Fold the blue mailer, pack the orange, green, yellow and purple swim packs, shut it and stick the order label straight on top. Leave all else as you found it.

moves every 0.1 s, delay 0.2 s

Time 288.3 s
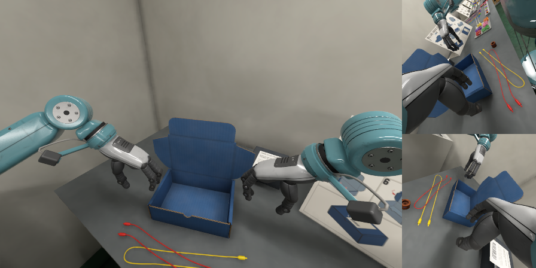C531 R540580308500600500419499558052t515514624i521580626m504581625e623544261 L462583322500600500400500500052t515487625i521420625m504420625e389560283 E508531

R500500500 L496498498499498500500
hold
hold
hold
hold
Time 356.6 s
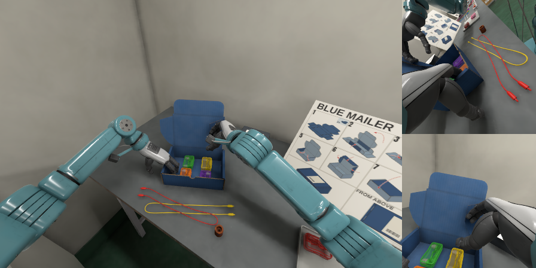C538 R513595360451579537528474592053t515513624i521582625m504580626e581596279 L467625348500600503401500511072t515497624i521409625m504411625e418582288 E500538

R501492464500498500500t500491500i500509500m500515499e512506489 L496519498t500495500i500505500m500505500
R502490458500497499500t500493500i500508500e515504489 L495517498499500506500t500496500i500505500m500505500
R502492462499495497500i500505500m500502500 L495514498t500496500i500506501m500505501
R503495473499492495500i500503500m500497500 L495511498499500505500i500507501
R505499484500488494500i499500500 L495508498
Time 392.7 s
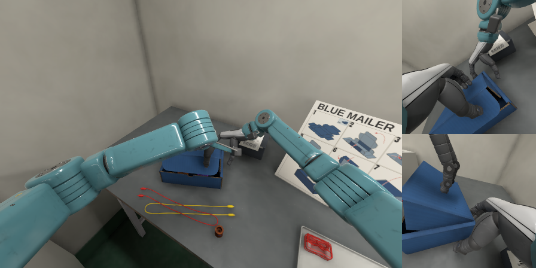C538 R524618363466588468431500572075t515502625i521593625m504591625e578574294 L509599344501599510487510401057t514492624i521420625m504420625e437572297 E500538

L499513498t501490500
Ri501495500 L500510499500500500500
Lt501490499
Ri502494501 L500502502t501490499
hold
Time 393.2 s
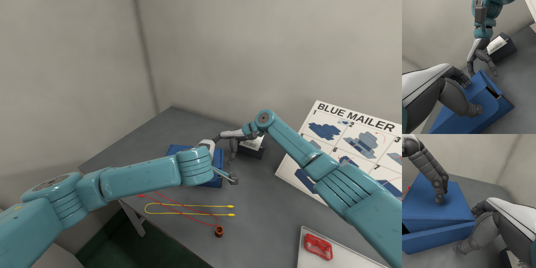C538 R524618363466588468431500573075t515502625i520594625m504591625e578574294 L509606341503597524487525404055t515489624i521420625m504420625e433579293 E500538

Ri502493501
hold
Ri502493501 L499498502t501491500
Ri502492501 L499493501
L500489502499499500500
L500487504498499501500
L500487506496500501500
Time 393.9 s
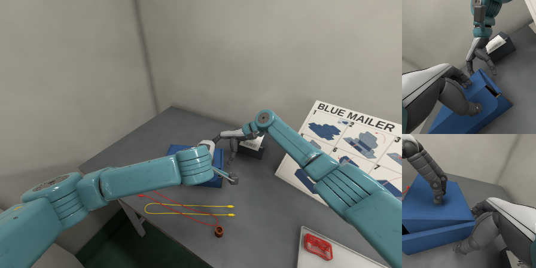C538 R524618363466588468431500573075t515502625i521593625m504591625e578574294 L509605341503597523487524404052t515486624i521420625m504420625e433579293 E500538

Ri502493501 L501487507495500501500
L501490509494500501500t500494499
Ri502493500 L501494511494499501500
L501499511495499500500
L501502511498500500500e502494503
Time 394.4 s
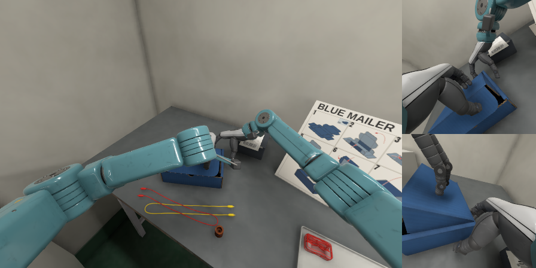C538 R524618363466588468431500573074t515502625i521591626m504591625e578574294 L509599343502599515487515402051t515486624i521420625m504420625e436574296 E500538

L500504509501500500500t501492500
L500505508503500500500
L500505507504500499500
Lt501489500
hold
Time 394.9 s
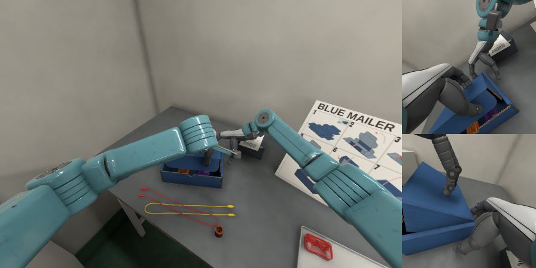C538 R524618363466589468432500573074t515502625i521591625m504591625e578574294 L510600346501599511487511401055t515490624i521420625m504420625e437572297 E500538

L499502503t502487499
Ri502492501
Lt502487499
hold
hold
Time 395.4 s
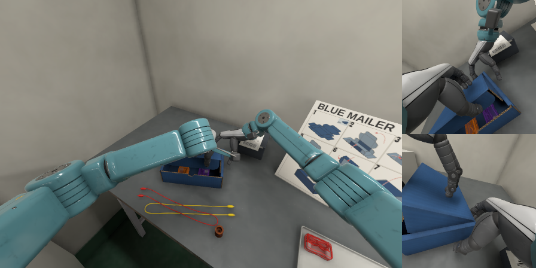C538 R524618363466589468432500573074t515502625i521592625m504591625e578574294 L510600347502599513487513402053t515488624i521420625m504420625e437573296 E500538

L499502500503499500500
L499504498505499500500
L499506496506500500500
L500506496506500499500t500492500
L500506496504500499500t500494500
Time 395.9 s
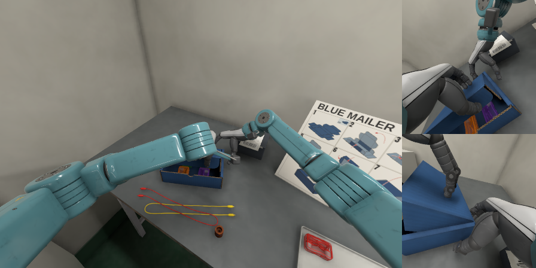C538 R524618363466588468431500573073t515502625i522590626m504591625e578574294 L510601346502599516488516402049t516484624i521420625m504420625e436574296 E500538

Ri501495501 L499507497503500500500t500496500
Ri500497500 L499508498502500500500t500497500m501501500
L499508498t500498500
Ri500498500 L499508498496500500500t500498500
L499507498490500501500t500498499
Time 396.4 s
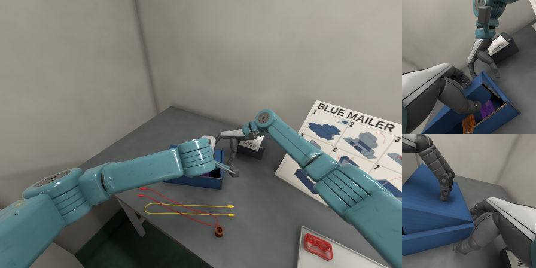C538 R524618363466588468431500573072t515502625i522588626m504591625e578574294 L510604344503597523487523403048t516482625i521419625m504419625e434577294 E500538

Ri501499500 L500506497486500502500i500501500m500503501
L500506497486500502500t500496499
Ri501500500 L500505498491500501500i500502500m500505501
Lm500502500
Lt501489499i500505499m500504499
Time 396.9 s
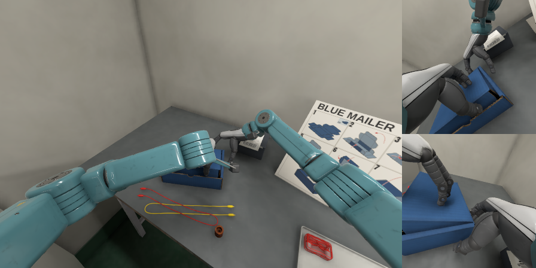C538 R524618363466588468431500572073t515502625i521589626m504591625e578574294 L509606342501600509487509401056t515489624i521419625m504416625e436576295 E500538

Ri501500500 L500503500498500500500t501484498i500509499m500506499
Ri500501500 Lt501483498i500510499
L500504499496501501500t501485498i500508499
L500506498492502501500t500492500i500503500m500503500
L500510497488502502500t500501500i500498500m500501500
Ri501501500 L500512498485501502500t500504500i500496500m500499500
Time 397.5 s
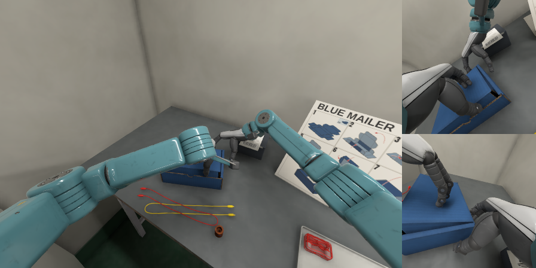C538 R524618363466588468431500572073t515502625i521590626m504591625e578574294 L509606341500600505486505401053t515486624i521420625m504417625e436576295 E500538

L500508499488500502500t500506500i500495500
Li500495500
L500503500
Lm501500501
hold
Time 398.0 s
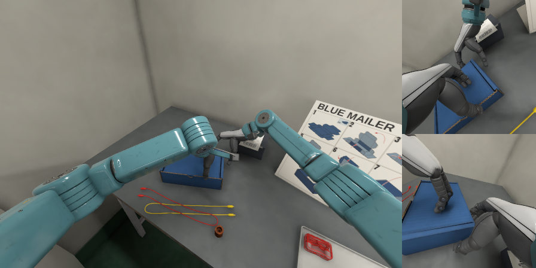C538 R523618363466588467431500572074t515502625i521591626m504591625e578574294 L509609340498599489485489402059t515490624i521417625m504415625e439575296 E500538

R501499501t500502500i500501500m501497500 L499502500t500497500i500502501m501502501
R508490504t500507500m501492500 L496491502499503499500t500495500i500505501m500505501
R516478506t500511500m500488500 L491479504500506498500t500495500i500505500m500505500e486489504
R522469502t500511500m500488500e519485501 L485475507501509496500t500495500i500505500m500506500
R525465496t500510500m500489500 L480481508502512496500t500496500i500505500m500506500
R525464489500501500500t500509500m500495500 L477487509502514495500t500496500i500505500m500505500
R524467484501502500500t500499500i500498500m500499500 L475492510502516494500t500496500i500506500m500506500
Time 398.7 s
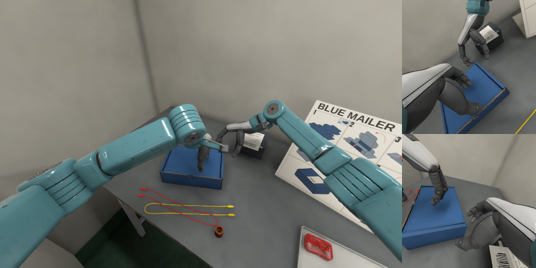C538 R530609364466588468431500572057t515513625i522592626m504578625e582571295 L505602342501599490475490404047t515485624i521423626m504422626e434572296 E500538

R520474482502505499500t500503499i499493500m500498499 L473494510502516494500t500496500i500506500m500506500
R516480484504507498500t500502500i500496500m500498500 L473494511503516494500t500496500i500506500m500506500
R510488489506510497500i500493500 L473494511503517494500t500496500i500506500m500506500
R506494493507513496500i500490500 L473495511503517494500t500495500i500506500m500506500
R503499496508515496500i500489500 L473495511503516494500t500495500i500506500m500506500
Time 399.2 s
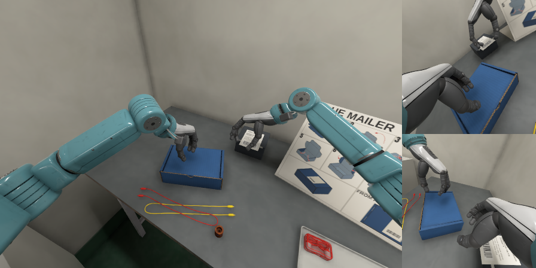C538 R541595356466591475437498578046t515519624i521587626m504573625e599570288 L492598347508599494448499414033t515479625i521432626m504431626e418572292 E500538

R502500498509516496500t500501500i500501500 L473495511503516494500t500495500i500506500m500506500
R502501499509516495500t501508498i500499499m500498499 L473495511502516494500t500495500i500506500m500506500
R501501500509516495500t500501500i500497500m500501500 L473495511502517494500t500495500i500506500m500506500
R501501499510516495500t500499500i500495500m500501500 L473495511503517494500t500495500i500506500m500506500
R501501499510516495500i500495500 L475495510503515494500t500495500i500507500m500506500
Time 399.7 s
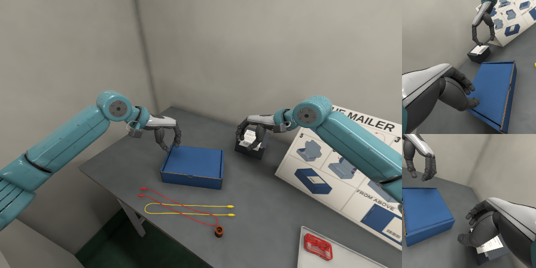C538 R543594356471596499461489591037t516524624i521579625m504572625e609572280 L478595353518598494426509434016t516472625i521441626m504440626e408571288 E500538

R502501499509516495500t500498500 L484497506502510496500t499495500i500506500m500506500
R501501500509516495500 L494499503t499494500m500505499
R501502500510516495500 Lt500494500
R501502500510516495500e493509501 L500500500t500494500
R500502500510516495500 Lt500494500
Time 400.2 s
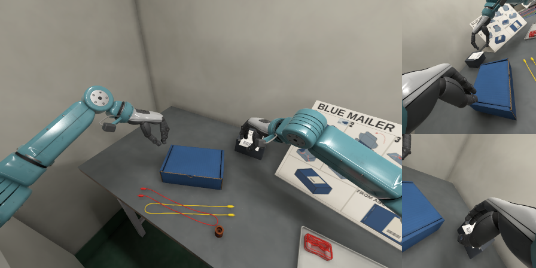C538 R544595356482596523487475596038t515521624i521573625m504573625e610575277 L470593356524597494416517449000t515464625i521449626m504449625e407570288 E500538

R500501500510516495500 L500500500t500497499i500502499m500501500
R500501500509516495500 Lt501493497i500504498m500502499
R500502500509516495500 Lt501497498i500502499m500501500
R500502500510516495500 Lt501495499
R500502500510517495500 Lt501495499
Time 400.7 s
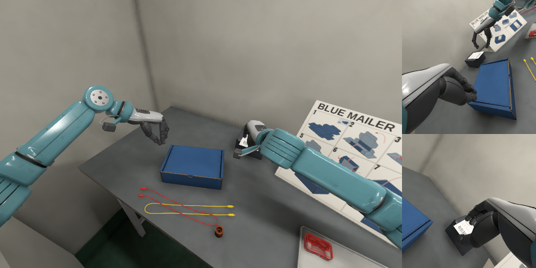C538 R545595357500591542511459590038t515521624i521573625m504573625e604581278 L470593356523597494416517448000t515461625i521452625m504451625e407570288 E500538

R500502501509517495500
R500502501509516494500e478506508 Lt501496499
R500502501510516494500 Li500499500
R500502501509515495500
R500502500506510497500
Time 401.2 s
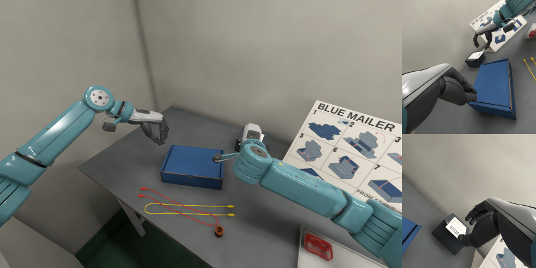C538 R546596358522581554531442575038t515521624i521573625m504573625e593586281 L470593356523597494416517448000t514461625i521452625m504451625e407570288 E500538

hold
R500500500
Lt500497499
Li501498500
hold
hold
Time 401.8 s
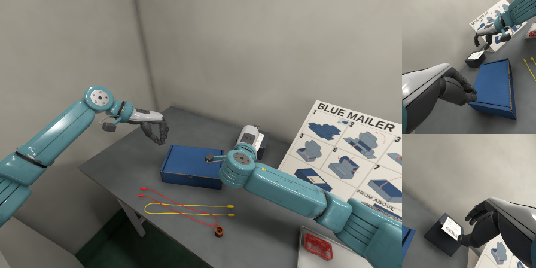C538 R546596358532576556538435567038t515521624i521573625m504573625e587588283 L470593356524597494416517448000t514462625i521452625m504451625e407570288 E500538

Li500498500
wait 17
Lt501497498
hold
hold
R504518508504500498500t500501500i500499500m500499500 Lt501496499
R508534516508500495500t500503500i500498500
R510534519507499495500t500501500i500499500e501506495
R509521518504499498500t500504500i500498500m500499500
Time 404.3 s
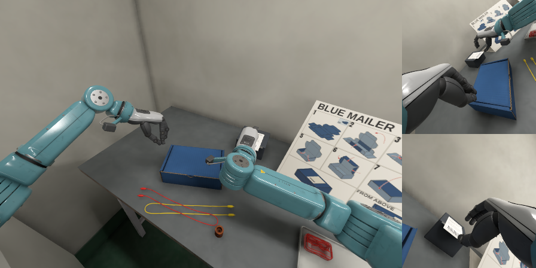C538 R547601360533574559536432564037t515521624i521573625m504573625e587589283 L470593356524597494416517448000t514462624i521452625m504451625e407570288 E500538

R509510516t500499500i500500501
R507505512501500500500i500501500
R504502507i500501500
R501500503
hold
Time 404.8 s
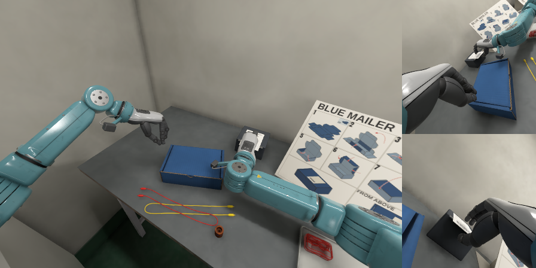C538 R552609368535569563534428560035t515522624i521572626m504572625e587590281 L470593356523597494416517448000t514462624i521452625m504451625e407570288 E500538

R500500500 Lt500496499
hold
Rt500505500i500495500m500495500 Li501498500
Li501498500
Ri500495500m500495500
Rt500504500i500495500m500495500 Li500498500
Rt500504500i500495500m500495500 Li500498500
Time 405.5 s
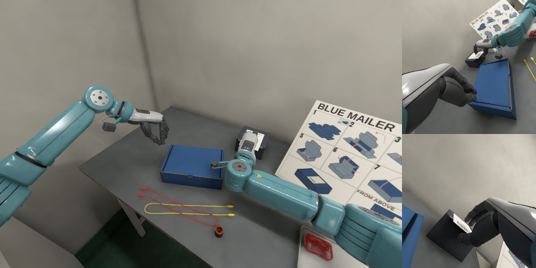C538 R552609369535569563534428560029t515525624i521569625m504568625e587590281 L470593356523597494416517448000t514461624i522452625m504451625e407570288 E500538

Rt500504500i500495500m500495500 Li500498500
Rt500504500i500494500m500495500
Rt500504500i500495500m500495500
Rt500504500i500494500m500495500
Rt500504500i500494500m500495500 Lt501497499
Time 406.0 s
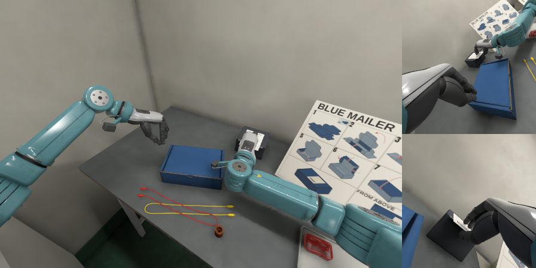C538 R552609369535569563534428560016t515530624i521561626m504561625e587590281 L470593356523597494416517448000t514461624i521452625m504451625e407570288 E500538

Rt500504500i500494500m500495500
Rt500504500i500494500m500495500
Rt500503499i500497499m500499499
Rt500509497i499494497m500497498
Rt501514495i499491495m500495497
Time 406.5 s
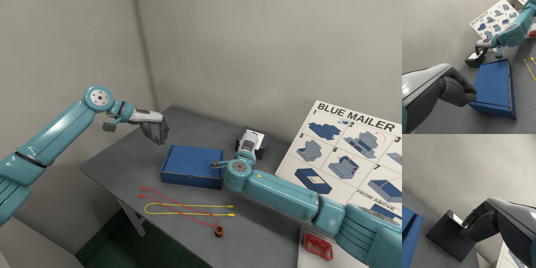C538 R552608369535569563534427560005t515535625i521554627m504555626e587590281 L470593356524597494416517448000t514462624i521452625m504451625e407570288 E500538

Rt501514495i499489495m500494497
Ri499488495m500493497
Rt501509497
hold
hold
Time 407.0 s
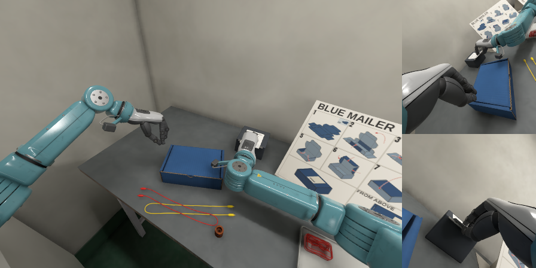C538 R552608369535568564533427560000t515540623i521554625m504555625e587590282 L470593356524597494416517448000t514462624i521452625m504451625e407570288 E500538

R499499498500500500500
R498495496501500499500
R497490494
R496486493501500499500
R497484494502500499500
R496483494502500499500t501510496
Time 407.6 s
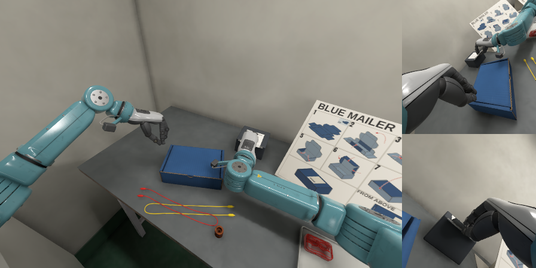C538 R551607368536567564533426559000t515540623i521552625m504552625e587590281 L470593356523597494416517448000t514462624i521452625m504451625e407570287 E500538

R496480493502500499500
R495478492e502493505
R493478491501499499500e502492505
R490478491501497499500e501494504
R483480490502494499500e500496503
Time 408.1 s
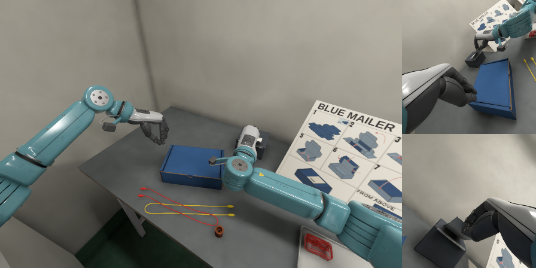C538 R549596364537565567531424557000t515540623i521550624m504551624e588588283 L470593356524597494416517448000t514462624i521452625m504451625e407570288 E500538

R477483489502491500500e500497503
R470487488503487499500e499498502
R464490487504485499500e497500501
R459493487504485499500e492501502
R456496487503487499500e486502504
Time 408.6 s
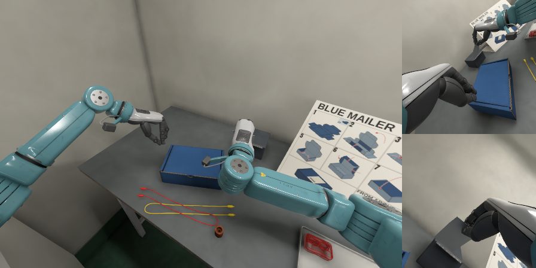C538 R539586359528562573523421558000t515540623i521550624m504551624e588586284 L470593356524597494416517448000t514462624i521452625m504451625e407570288 E500538

R454500487502490499500e476504505
R451502486501493500500e467506505
R449504485501496500500e458507504
R451505486e456506503
R468504491500499500500
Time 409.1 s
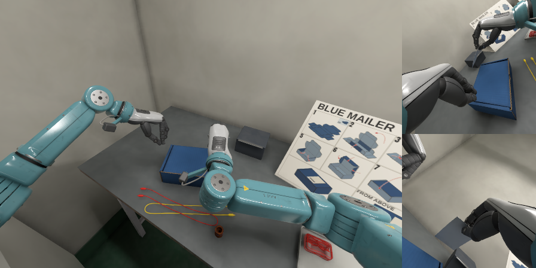C538 R515585352513558580509418557000t515540623i521550624m504551624e578588286 L470593356523597494416517448000t514462624i521452625m504451625e407570288 E500538

hold
hold
hold
hold
R500508500 L509502503500500499500
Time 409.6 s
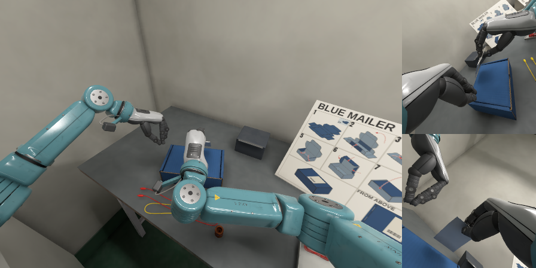C538 R501586348512557581508418557000t515540623i521550624m504551624e566589287 L470592356523597494416517448000t514462624i521452625m504451625e407570288 E500538

R500516499 L518504506500500497500
R501517499500499500500 L522505507500500496500
R500514499 L522504507500500496500
R500510500 L522504507500501497500
R500508499 L522504508500501497500
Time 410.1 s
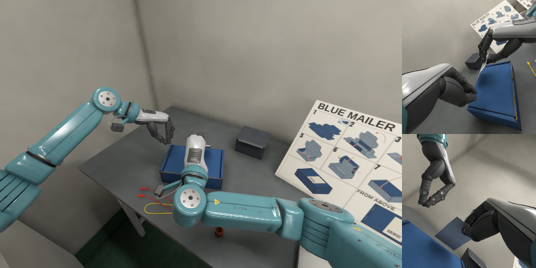C538 R501591348512557581508418557000t515540623i521550624m504551624e566591285 L476594358527596494417520448000t514462624i521452625m504451625e411571289 E500538

R500509496 L521505507500500497500
R499510493 L521505506500500497500e514499505
R499511492 L520505504500500497500
R499511492 L519505503500500498500
R499512493t500510497i500492497m501496498e499504498 L518506500
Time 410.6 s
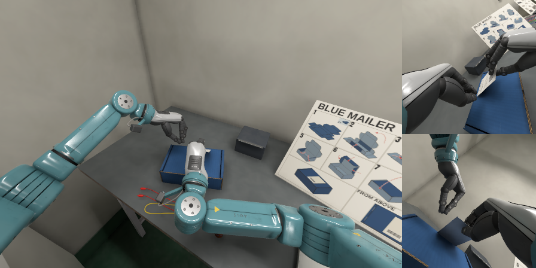C538 R501596347511557581508418557000t515540623i521550624m504551624e567593283 L487596362532594493417524449000t514462624i521452625m504451625e419572293 E500538

R499512494e499503498 L517506499
R499513495e499504496 L517506498
R499512495e499504495 L516507497
R499508496 L516507497
L515506497
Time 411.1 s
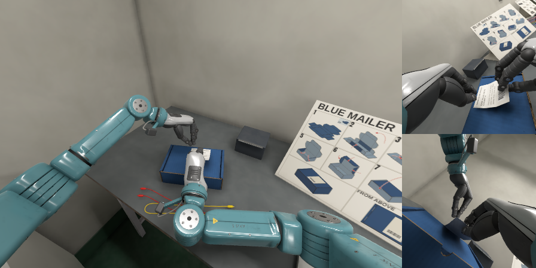C538 R501602343511557581508418557000t515540623i522550625m505551624e567596281 L497599362534594493418526449000t514462624i521452625m504451625e425573294 E500538

L510504498
hold
Rt500511496m500495498
hold
hold
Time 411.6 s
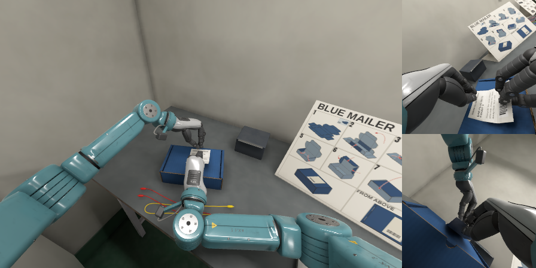C538 R500605342511557581508418557000t515540623i522550625m505551624e566597281 L503602361534594493418526449000t514461624i521452625m504451625e428575294 E500538

L499512499500500499500
L499522498
L500521499
L500513500
L500509500
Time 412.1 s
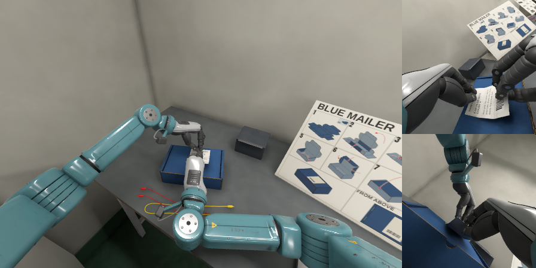C538 R500605342511557581508418557000t515540623i522550625m504551624e566597281 L502606360534594493418526449000t514461624i521452625m504451625e428577293 E500538

L500509499t501494498i500500499m500501499
Lt502487495i499505497m500503498
L499509500t502483494i499508496m500505498
Li499508496
Li499507496
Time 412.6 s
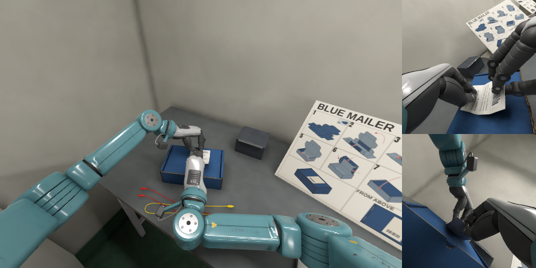C538 R500605342511557581508418557000t515540623i522550625m504551624e566597281 L503609361535593494418527449000t514460623i521452625m504451624e429579293 E500538

R500500501 L498508499498500501500
Lt504484495
Lt504484494
L498509499
L498511500t504485495m501503499
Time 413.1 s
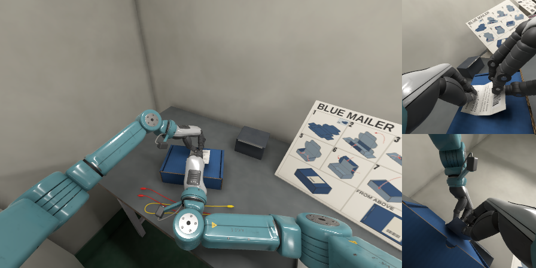C538 R500605342511557581508418557000t515540623i522550625m504551624e566597281 L503609361535593493418527449000t513459623i521454624m504452624e429578293 E500538

L498512500499500501500
L498513499t504485494
L499513499t503487495i498506497
hold
L499513499t503485494i499508496m500504499
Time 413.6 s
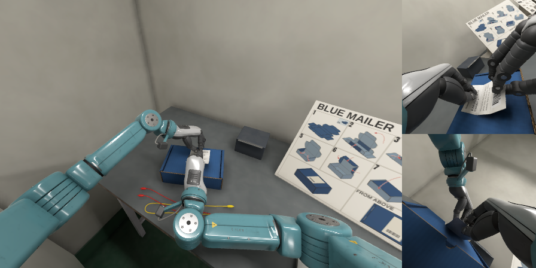C538 R501604343511557581508418557000t515540623i522550625m504551624e566597281 L503609361535593494418528450000t514458624i522453624m505451624e429579293 E500538

hold
hold
Rt501509497i499494498m500497498
Rt500503499i500498499m500499499 L499514499
Rt500499500i500501500m500501500
Rt500499500i500501500m500501500
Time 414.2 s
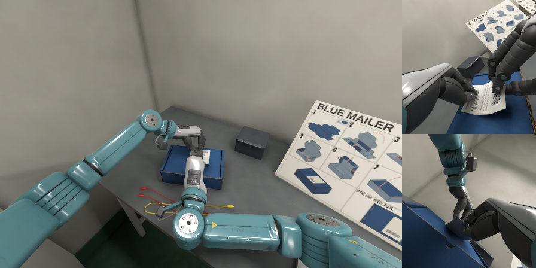C538 R501604343511557581508418557000t515540623i522550625m504551624e566597281 L503609361535593494418528450000t513458624i522454624m504451624e429579293 E500538

Rt500498500i500502500m500502500
Rt500497500i500503500m500503500
Rt500493500i500508500m500508500
Rt500489500i500511500m500511500
Rt500488501m500509501
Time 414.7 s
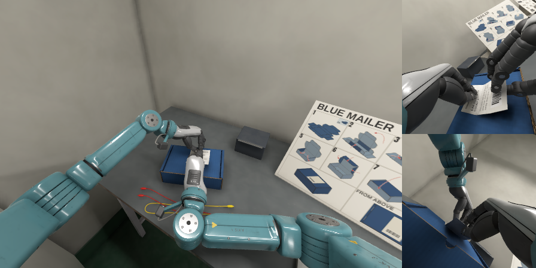C538 R500604342511557581508418557001t515537624i522553625m504553624e566597281 L503609361535593494418528450000t513458623i522454624m504451624e429579293 E500538

Rt500490501i500506501
hold
Ri499501500
R500500500
R499500496t499500499
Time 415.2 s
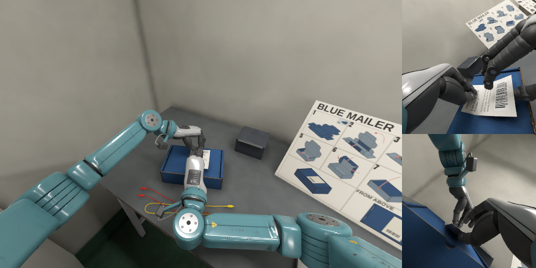C538 R501604343511557581508418557027t516523625i522564626m504564625e566597281 L503609361535593494418528450000t513458623i522454624m504451624e429579293 E500538

R499500491t499501499
R498499485t499502499
R498496479t499502499
R499495471t498502500e500512488
R501494465t499502500e501519480
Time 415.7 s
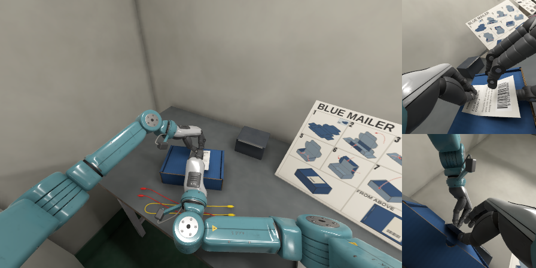C538 R501605340512557581508418556025t516524624i521564625m504564625e566597280 L503609360535593493418527450000t514458623i522453624m504453623e429579293 E500538

R503497479t500503500e501514484
hold
Rt500502500
hold
hold
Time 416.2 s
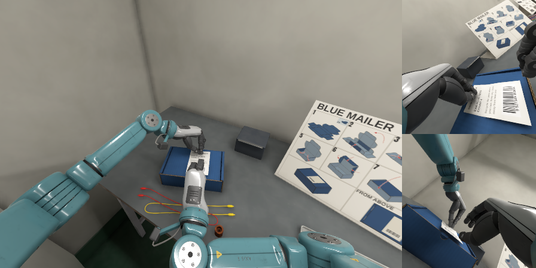C538 R501602328511557581508418557022t515527624i521564625m504564625e567603274 L503609361535593494418528450000t514457623i522454624m504453623e429579293 E500538

hold
hold
R499501502
hold
R500502502
hold
